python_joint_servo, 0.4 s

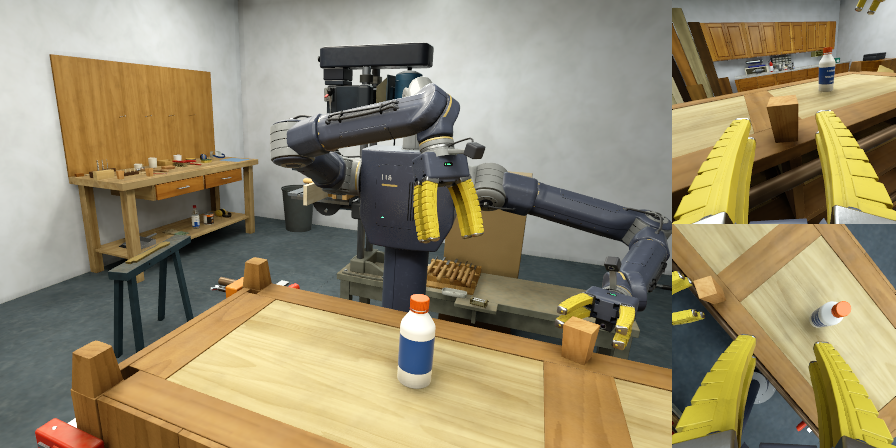R joints 108 0 -81 79 -121 101 11, 609 187 1275, 31 26 -91, 64 -77 0, 70. L joints -40 75 22 121 -114 -11 9, 527 449 1104, 90 -44 0, -44 -90 0, 78. Camera 1377 244 1502, -90 -33 -27, -35 94 2
right.servo_j([1.878, -0.007, -1.410, 1.378, -2.118, 1.762, 0.185])
right.gripper.move(0.070)
left.servo_j([-0.703, 1.305, 0.388, 2.119, -1.990, -0.194, 0.165])
left.gripper.move(0.078)

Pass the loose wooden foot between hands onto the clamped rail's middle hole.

right.servo_j([1.878, -0.008, -1.410, 1.377, -2.118, 1.763, 0.185])
left.servo_j([-1.013, 1.269, 0.680, 2.152, -2.195, -0.245, 0.408])
